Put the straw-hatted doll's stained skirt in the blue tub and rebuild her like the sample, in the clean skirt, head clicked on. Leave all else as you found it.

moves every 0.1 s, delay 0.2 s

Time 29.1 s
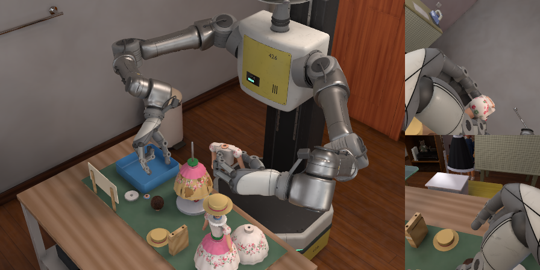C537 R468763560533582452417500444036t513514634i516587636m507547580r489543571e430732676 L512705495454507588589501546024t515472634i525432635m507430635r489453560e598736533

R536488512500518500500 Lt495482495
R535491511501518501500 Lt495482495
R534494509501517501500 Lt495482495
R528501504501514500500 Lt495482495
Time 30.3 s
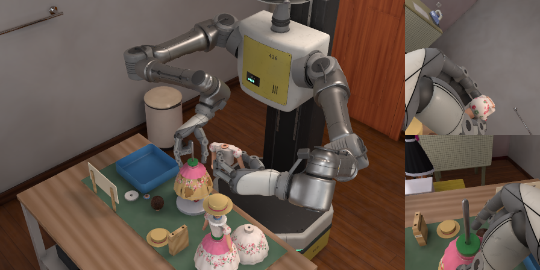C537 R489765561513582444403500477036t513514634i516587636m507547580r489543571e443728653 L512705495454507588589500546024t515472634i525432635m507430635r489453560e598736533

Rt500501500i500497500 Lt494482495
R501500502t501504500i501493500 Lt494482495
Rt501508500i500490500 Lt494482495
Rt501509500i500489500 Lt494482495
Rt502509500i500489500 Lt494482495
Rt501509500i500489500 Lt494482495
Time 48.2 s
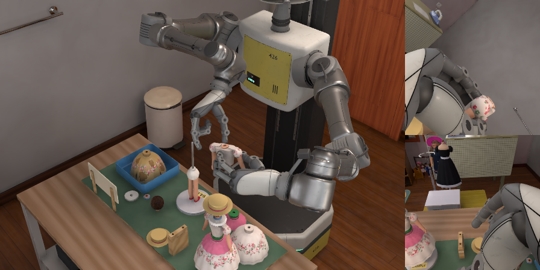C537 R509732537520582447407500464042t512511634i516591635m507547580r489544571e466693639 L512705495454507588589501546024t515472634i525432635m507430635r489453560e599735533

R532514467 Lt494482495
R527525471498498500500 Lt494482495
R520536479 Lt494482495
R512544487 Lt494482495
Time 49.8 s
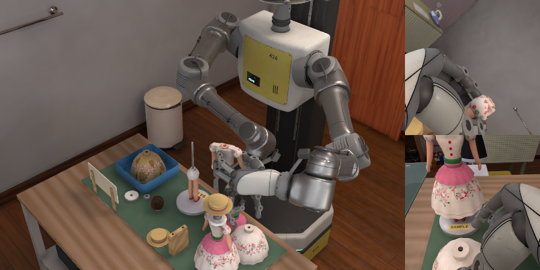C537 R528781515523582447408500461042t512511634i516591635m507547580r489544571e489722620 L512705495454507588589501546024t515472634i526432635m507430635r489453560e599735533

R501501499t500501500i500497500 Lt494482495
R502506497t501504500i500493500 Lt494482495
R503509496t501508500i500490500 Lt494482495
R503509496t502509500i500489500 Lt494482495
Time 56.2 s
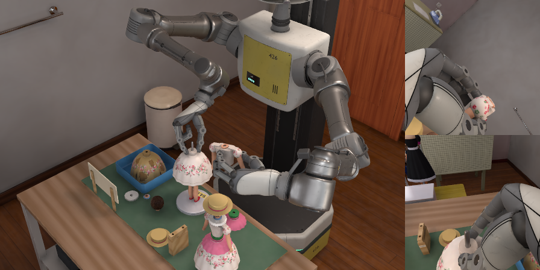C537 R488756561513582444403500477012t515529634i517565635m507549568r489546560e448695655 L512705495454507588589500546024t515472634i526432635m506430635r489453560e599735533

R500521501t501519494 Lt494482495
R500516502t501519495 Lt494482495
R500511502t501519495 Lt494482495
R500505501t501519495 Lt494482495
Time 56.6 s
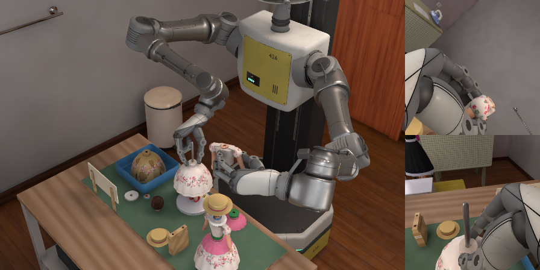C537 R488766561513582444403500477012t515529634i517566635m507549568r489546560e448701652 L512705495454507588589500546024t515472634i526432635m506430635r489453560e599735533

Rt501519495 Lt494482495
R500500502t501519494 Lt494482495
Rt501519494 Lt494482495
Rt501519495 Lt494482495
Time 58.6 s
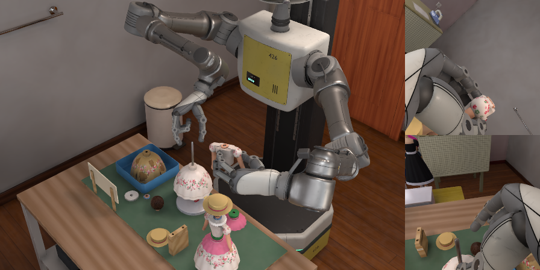C537 R489738564512582444402500479032t513518634i516584636m507547580r489543571e449687659 L512705495454507588589500546024t515472634i526432635m506430635r489453560e599735533

R541483478500506500500 Lt494482495
R545494475499507500500 Lt494482495
R545504476499507500500 Lt494482495
R541516479499506500500 Lt494482495
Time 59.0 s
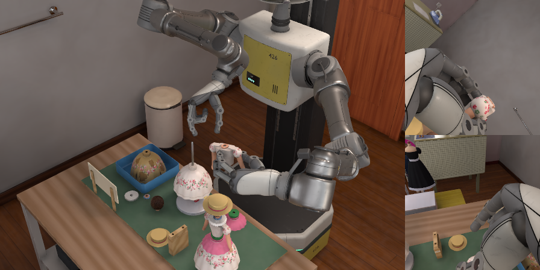C537 R505732555508582444401500487031t513518634i516584636m507547580r489543571e465681645 L512705495454507588589501546024t515472634i526432635m506430635r489453560e599735533

R533528483499505500500 Lt494482495
R523539489499504500500 Lt494482495
R513547495 Lt494482495
R505550499 Lt494482495i499505498
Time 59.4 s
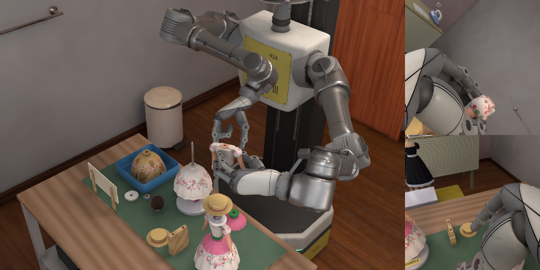C537 R519744546503582443400500495031t513518634i516584636m507547580r489543571e481687632 L512705495454507588589501546024t515472634i526432635m506430635r489453560e599735533

R501551501 Lt494482495m500512495
R500551502 Lt494482495
R500551502 Lt494482495
R500550502 Lt494482495
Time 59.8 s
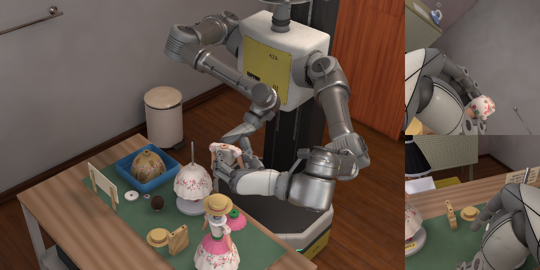C537 R520770546503582443400500495031t513518634i516584636m507547580r489543571e482700627 L512705495454507588589500546024t515472634i526432634m507430635r489453560e599735533

R500549501 Lt494482495
R500546499 Lt494482495
R501539495 Lt494482495
R501529491 Lt494482495
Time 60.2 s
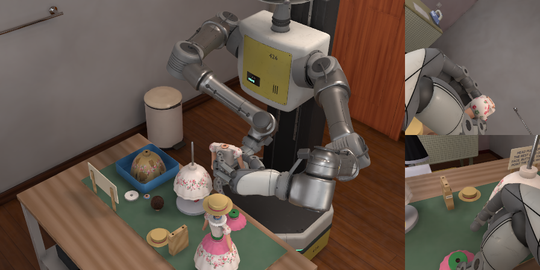C537 R520789545503582443400500495031t513518634i516584636m507547580r489543571e484713623 L512705495454507588589500546024t515472634i526432634m507430635r489453560e599735533

R500519490 Lt494482495
R500512492e504520497 Lt494482495
R500506496e500517499 Lt494482495
R500503499 Lt494482495
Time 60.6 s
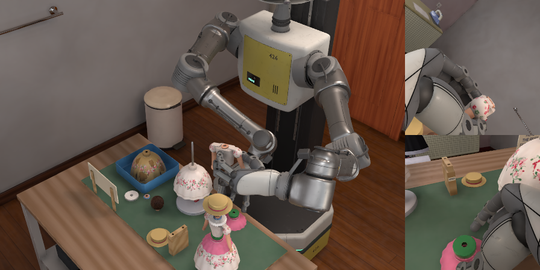C537 R521800540503582443400500495031t513518634i516584636m507547580r489543571e487722621 L512705495454507588589501546024t515472634i526432634m507430635r489453560e599735533

Lt494482495
Lt494482495
Lt494482495
R501498502t500502500i500496500 Lt494482495
R502499502t501506500i500493500e500506499 Lt494482495
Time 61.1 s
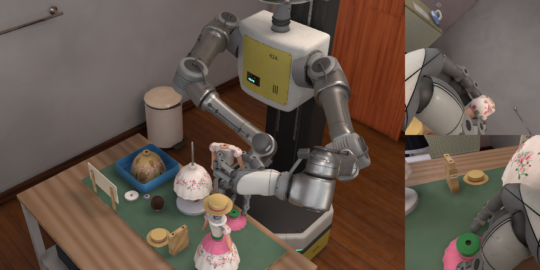C537 R521800540503582443400500495031t513518634i516584636m507547580r489543571e487724621 L512705495454507588589501546024t515472634i526432634m507430635r489453560e599735533

Rt501509500i500490500e498509500 Lt494482495
Rt502510500i500489499 Lt494482495
Rt501510500i500489499 Lt494482495
R500499502t501503500i500497500 Lt494482495
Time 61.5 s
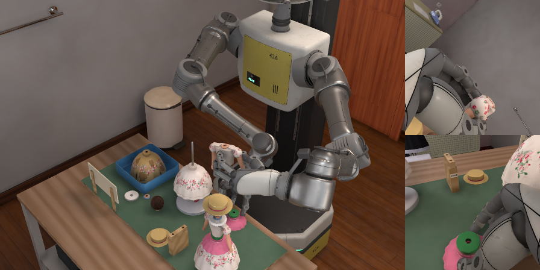C537 R521800540503582443400500495018t515526634i516574636m507547580r489543571e487725621 L512705495454507588589501546024t515472634i526432634m507430635r489453560e599735533

Rt500503499i501494499m500500499 Lt494482495
Rt500510497i502487496m500500497r500500497 Lt494482495
Rt501516496i503482495m500500496 Lt494482495
Rt501516496i502484495r500500497 Lt494482495
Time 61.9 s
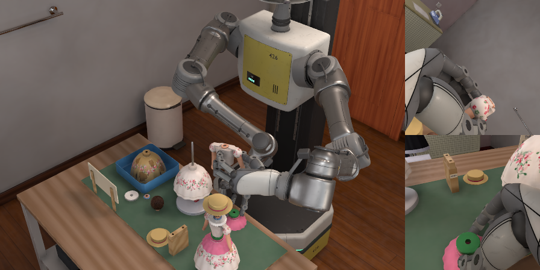C537 R521800540503582443400500495017t515526634i517572635m507547578r489543569e487725621 L512705495454507588589500546024t515472634i526432634m507430635r489453560e599735533

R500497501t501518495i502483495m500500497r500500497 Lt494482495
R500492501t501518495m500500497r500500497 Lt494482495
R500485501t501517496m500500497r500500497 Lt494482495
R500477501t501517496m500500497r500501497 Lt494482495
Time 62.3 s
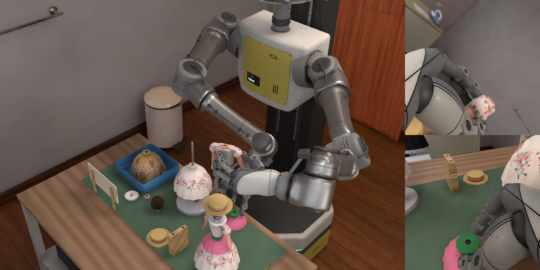C537 R521798540503582443400500495016t515527634i517571635m507547574r489543565e486724621 L512705495454507588589501546024t515472634i526432634m507430635r489453560e599735533

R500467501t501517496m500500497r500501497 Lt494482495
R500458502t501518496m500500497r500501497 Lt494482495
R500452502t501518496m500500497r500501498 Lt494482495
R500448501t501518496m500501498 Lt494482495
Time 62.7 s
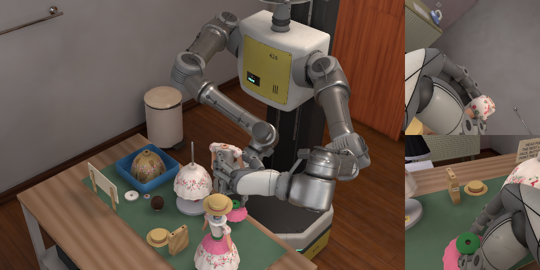C537 R521783540503582443400500495016t515527634i517571635m507547570r489545562e485716622 L512705495454507588589501546024t515472634i526432634m507430635r489453560e599735533

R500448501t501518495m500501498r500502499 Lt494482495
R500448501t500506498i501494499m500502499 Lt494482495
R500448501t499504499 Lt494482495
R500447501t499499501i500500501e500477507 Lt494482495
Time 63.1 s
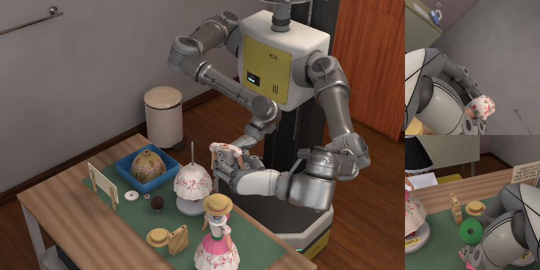C537 R521763540503582443400500495000t518543630i519556631m507548568r489546561e484702625 L512705495454507588589501546024t515472634i526432634m507430635r489453560e599735533

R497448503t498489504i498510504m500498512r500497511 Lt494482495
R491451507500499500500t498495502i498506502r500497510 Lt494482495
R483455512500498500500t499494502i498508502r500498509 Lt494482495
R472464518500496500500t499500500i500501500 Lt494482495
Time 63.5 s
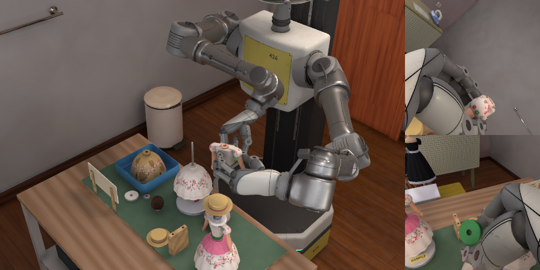C537 R520741541503582443400500495003t516535634i517563635m507546577r489544569e482690630 L512705495454507588589501546024t515472634i526432634m507430635r489453560e599735533

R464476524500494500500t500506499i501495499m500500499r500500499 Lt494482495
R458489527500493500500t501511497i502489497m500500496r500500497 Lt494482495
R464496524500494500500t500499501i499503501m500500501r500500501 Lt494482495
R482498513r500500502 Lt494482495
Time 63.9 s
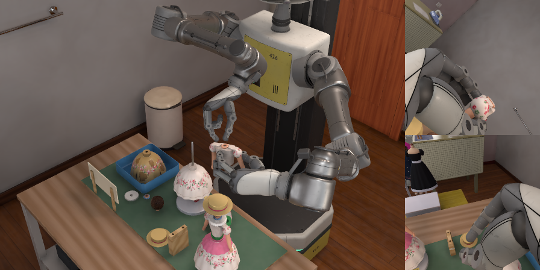C537 R505730551508582443401500486000t517540633i518559633m507547578r489544570e466684643 L512705495454507588589500546024t515472634i526432634m507430635r489453560e599735533

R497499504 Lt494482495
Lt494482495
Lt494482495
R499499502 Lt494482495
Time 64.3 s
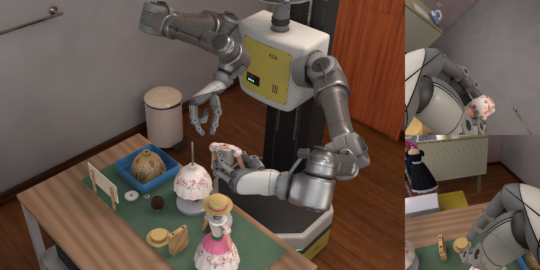C537 R501730553509582444401500484004t516535635i517565635m507547580r489544572e461684647 L512705494454507588589501546024t515472634i526432634m507430635r489453560e599735533

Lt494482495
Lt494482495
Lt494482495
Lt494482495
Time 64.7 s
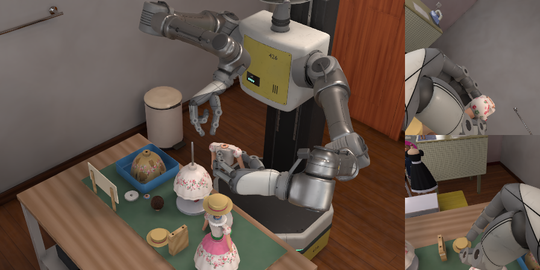C537 R500730554509582444401500484004t516535635i517565635m507547580r489544572e461684647 L512705495454507588589501546024t515472634i526432634m507430635r489453560e599735533

R501501501501499500500t500497500i500504500 Lt494482495
R501503500502499501500t499494500i499506500 Lt494482495
R501508497505497502500 Lt494482495
R503513494508495504500 Lt494482495i499504499
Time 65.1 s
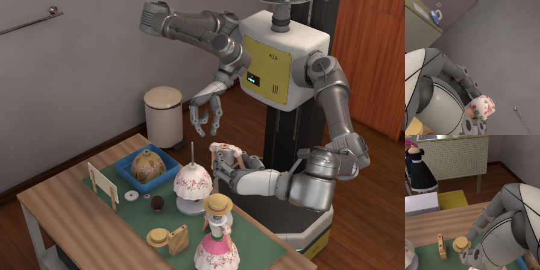C537 R501731553509584446402499482010t515531635i516569635m507547580r489544572e461684647 L512705495454507588589501546024t515472634i526432634m507430635r489453560e599735533

R504519492511494505500 Lt494482495
R504523490513493506500i500501500 Lt494482495
R505525490514492506500 Lt494482495
R505525490514492506500 Lt494482495
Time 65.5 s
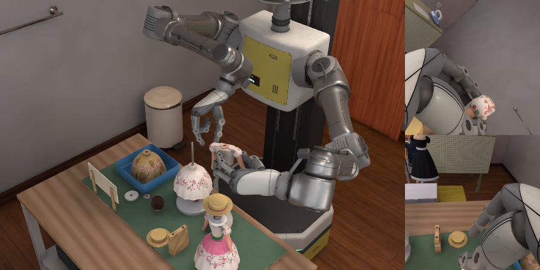C537 R502739550507591460404496474013t515530635i516571635m507547580r489544572e466687641 L512705495454507588589501546024t515472634i526432635m507430635r489453560e599735533

R505525489514493506500 Lt494482495
R505526489514493506500 Lt494482495
R505526489514492506500 Lt494482495
R505526490514492506500 Lt494482495
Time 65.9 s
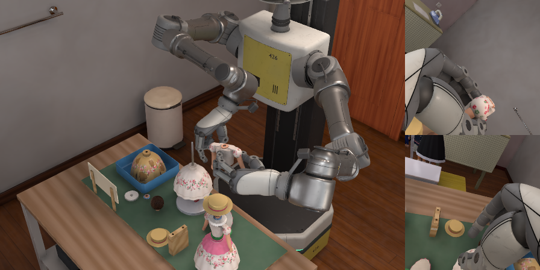C537 R504753545501599485408495460013t515529635i516571635m507547580r489544572e474693633 L512705495454507588589501546024t515472634i526432635m507430635r489453560e599735533

R506526490514492506500 Lt494482495
R506526489514492506500 Lt494482495
R505529490513492506500 Lt494482495
R504533493512493506500 Lt494482495
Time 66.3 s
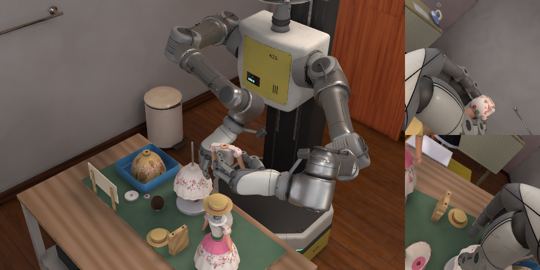C537 R506764541494600505413498450013t515529635i516571635m507547580r489544572e485700625 L512705495454507588589501546024t515472634i526432635m507430635r489453560e599735533

R502533496508495504500 Lt494482495
R500532500504497502500 Lt494482495
R498530504 Lt494482495
R497528505 Lt494482495
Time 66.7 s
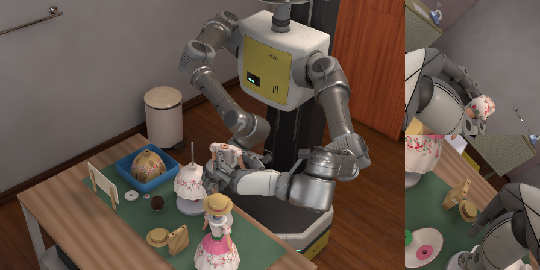C537 R507780539487597519418500443013t515529635i516571635m507547580r489544572e493710620 L512705495454507588589501546024t515472634i526432635m507430635r489453560e599735533

R498524504 Lt494482495
R500521503 Lt494482495
R500516502 Lt494482495
R500512502 Lt494482495
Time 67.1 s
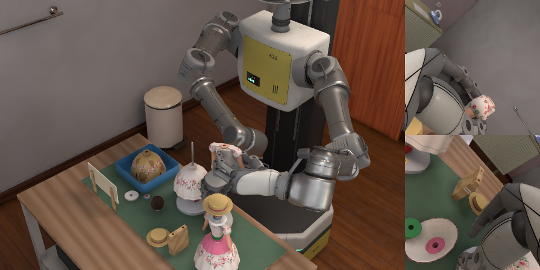C537 R506790540487597518418500443013t515529635i516571635m507547580r489544572e493716620 L512705495454507588589500546024t515472634i526432635m507430635r489453560e599735533

R500507502 Lt494482495
Lt494482495
R500499501 Lt494482495
Lt494482495
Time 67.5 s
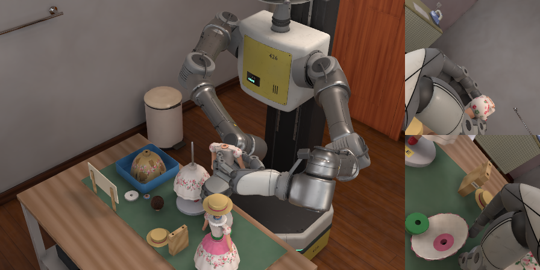C537 R506794540487598518418500443013t515529635i516571635m507547580r489544572e493718620 L512705495454507588589501546024t515472634i526432635m507430635r489453560e599735533

Lt494482495
R501498500 Lt494482495
R503497497499502499500 Lt494482495
R504494494496502498500 Lt494482495
R505491493494501496500 Lt494482495
R506489493492500495500 Lt494482495
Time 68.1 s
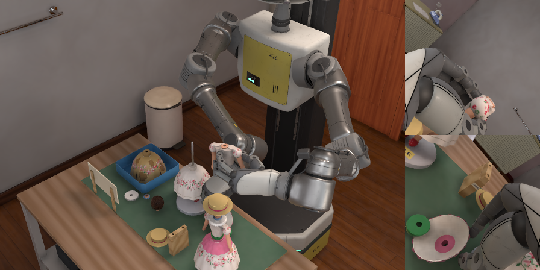C537 R507793538489598516417500444013t515529635i516571635m507547580r489544572e494718619 L512705495454507588589501546024t515472634i526432635m507430635r489453560e599735533

R507489492491500494500 Lt494482495
R508490490490500493500 Lt494482495
R509492489490500493500 Lt494482495
R509494488491500494500 Lt494482495
